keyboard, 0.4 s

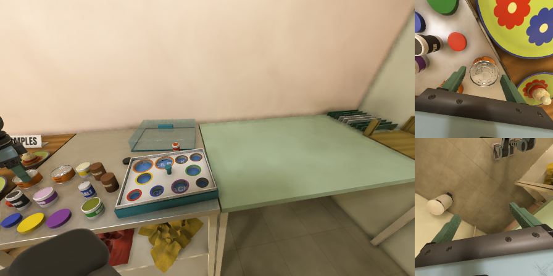R 422 113 -92, 0 100 0, -87 0 49, 110. L -678 401 389, 0 100 0, -82 0 57, 78. Base. Head 30 32. Camera 450, 0 53 85, 100 0 0

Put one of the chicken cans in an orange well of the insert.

L> f10 w1
